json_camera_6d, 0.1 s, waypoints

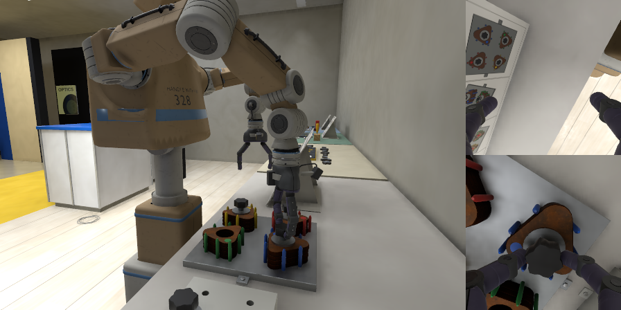R 114 165 597, 0 99 17, 18 16 -97, 32, tips 0 -24 145, 0 25 146. L 87 43 1034, 0 99 17, -99 2 -12, 102, tips 0 60 146, 0 -59 147. Base. Camera 352, 0 -99 -17
{"right": {"position": [0.114, 0.165, 0.597], "rotation": [0.984, -0.027, 0.176, 0.178, 0.165, -0.970], "gripper": 0.032, "thumb": [0.000, -0.024, 0.145], "index": [0.000, 0.025, 0.146]}, "left": {"position": [0.087, 0.043, 1.034], "rotation": [0.119, 0.165, -0.979, -0.993, 0.022, -0.117], "gripper": 0.102, "thumb": [0.000, 0.060, 0.146], "index": [0.000, -0.059, 0.147]}, "base": [0.000, 0.000, 0.000]}

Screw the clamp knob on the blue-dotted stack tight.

{"right": {"position": [0.115, 0.164, 0.597], "rotation": [0.929, 0.062, -0.365, -0.371, 0.153, -0.916], "gripper": 0.017, "thumb": [0.000, -0.002, 0.136], "index": [0.000, -0.008, 0.132]}, "left": {"position": [0.087, 0.043, 1.034], "rotation": [0.119, 0.164, -0.979, -0.993, 0.023, -0.117], "gripper": 0.102, "thumb": [0.000, 0.060, 0.146], "index": [0.000, -0.060, 0.147]}, "base": [0.000, 0.000, -0.001]}
